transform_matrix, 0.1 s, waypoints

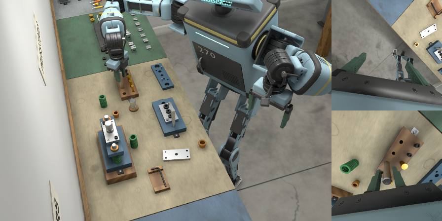R 391 -338 971, 0 -1 -100, -97 -26 1, 31. L 376 398 1204, 0 0 -100, 0 -100 0, 110. Base. Camera 1163 718 2060, -49 -49 -72, -68 74 -4
right matrix: 0.257 -0.966 -0.004 0.391 -0.966 -0.257 -0.006 -0.338 0.004 0.005 -1.000 0.971; gripper: 0.031
left matrix: 1.000 0.001 -0.002 0.376 0.001 -1.000 -0.002 0.398 -0.002 0.002 -1.000 1.204; gripper: 0.110
base: 0.000 0.000 0.000

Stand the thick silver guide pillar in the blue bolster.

right matrix: 0.266 -0.964 0.004 0.391 -0.964 -0.266 -0.009 -0.338 0.010 -0.002 -1.000 0.971; gripper: 0.000
left matrix: 1.000 0.001 -0.002 0.377 0.001 -1.000 -0.002 0.397 -0.002 0.002 -1.000 1.204
